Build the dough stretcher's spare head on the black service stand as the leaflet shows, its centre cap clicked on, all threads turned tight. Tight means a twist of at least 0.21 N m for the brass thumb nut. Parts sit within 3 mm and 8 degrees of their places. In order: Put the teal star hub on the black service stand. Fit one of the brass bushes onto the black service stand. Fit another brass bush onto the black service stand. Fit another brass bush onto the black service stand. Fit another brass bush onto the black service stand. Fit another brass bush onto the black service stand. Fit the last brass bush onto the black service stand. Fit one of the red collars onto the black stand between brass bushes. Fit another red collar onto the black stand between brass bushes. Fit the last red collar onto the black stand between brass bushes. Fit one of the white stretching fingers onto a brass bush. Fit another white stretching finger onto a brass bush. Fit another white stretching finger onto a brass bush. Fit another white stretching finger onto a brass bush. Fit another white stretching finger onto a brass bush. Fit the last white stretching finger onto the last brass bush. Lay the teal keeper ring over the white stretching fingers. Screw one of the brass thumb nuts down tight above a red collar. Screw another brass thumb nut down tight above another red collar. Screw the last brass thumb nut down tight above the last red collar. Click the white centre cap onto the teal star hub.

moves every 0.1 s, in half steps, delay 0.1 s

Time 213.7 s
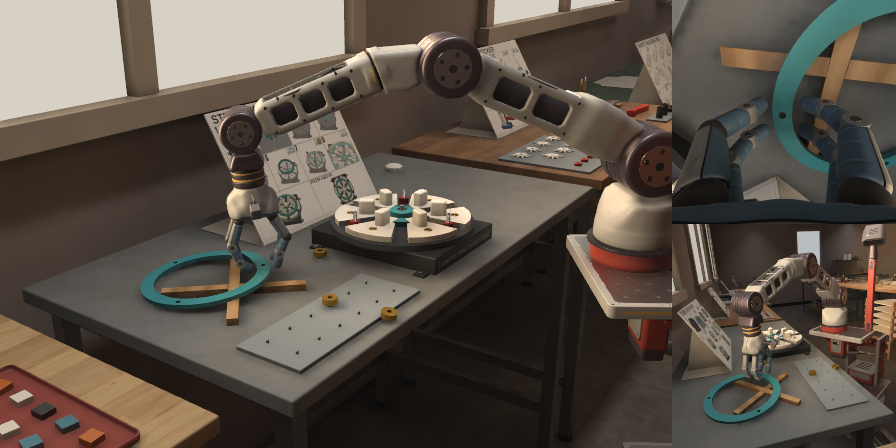C520 R465636576510600502403510478035t518474647i518525646m482526647r482474647e549546585

hold
hold
R499500501t500503500i500499500m500498500r500502500
Rt500506500i500495500m500495500r500506500
Rt500509500i500492500m500492500r500509500
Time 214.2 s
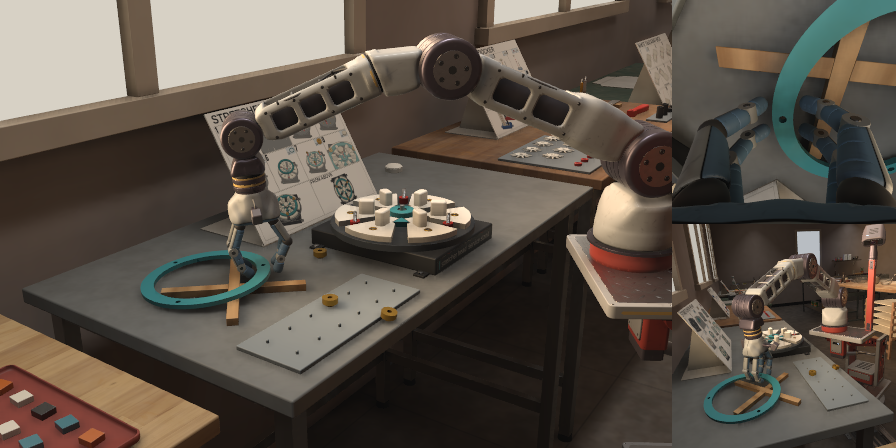C520 R465637577510600502403510478034t518475647i518525646m482525647r482475647e549546585

Rt500506500i500490500m500490500
Rt500506500i500496500m500495500r500506500
Rt500506498i500494498m500493498r500507498
Rt500516493i500481492m500480491r500521491
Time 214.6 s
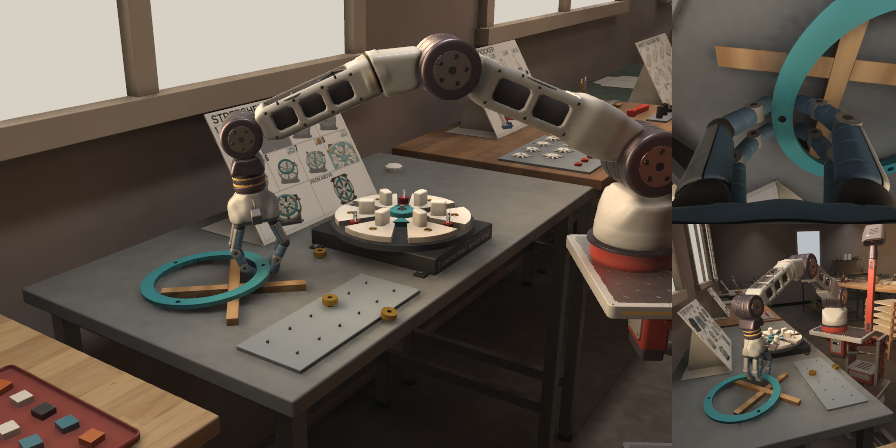C520 R465637577510600502403510478019t518484647i518518646m482518647r482484646e549546585

Rt500524488i500469484m500468483r500531483
Rt500525487i500466482m500465481r500533482
R500494500t500526486i500464480m500463479r500534480
R500488500t500526486r500535480
R500482500i500463479
R500478500
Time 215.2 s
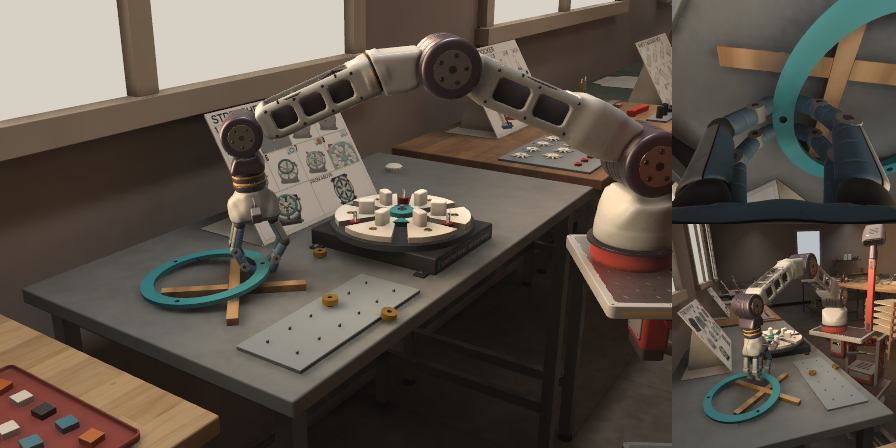C520 R465635577510600502403510478018t519485646i518518646m482518646r482485646e549545585

R500474500
R500476500
R500486500
R500494500
